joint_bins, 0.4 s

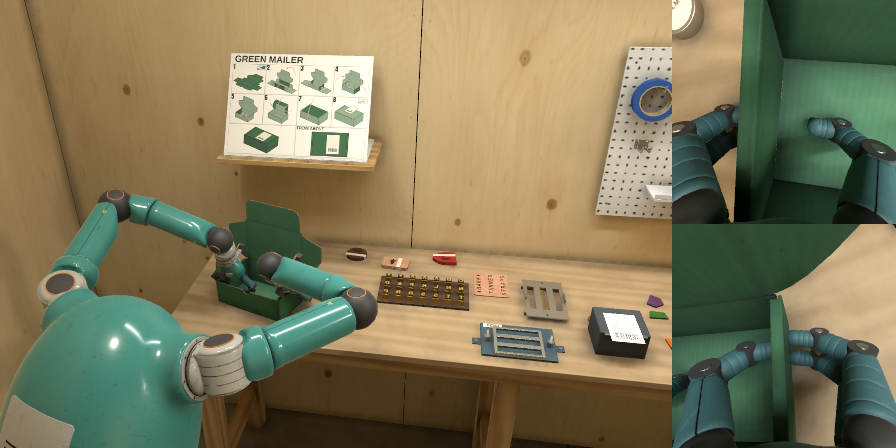R joints 109 58 -74 114 -130 78 -1, 605 -80 853, 64 7 -76, 0 -100 -10, 8, tips 0 -14 129, 12 10 129, -12 12 129. L joints 130 56 -99 107 -101 74 -7, 567 118 826, 35 12 -93, 5 -99 -11, 46, tips 0 32 129, 12 -30 130, -12 -31 131. Torso joints 346. Base. Camera -609 -905 1863, 76 44 -47, 49 -87 -2

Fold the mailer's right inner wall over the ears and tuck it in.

128 127 128 128 127 129 129 1 128 129 128 128 127 127 128 127 127 128 128 128 128 128 128 128 117 128 127 128 128 128 128 128 128 128 128 128 128 128
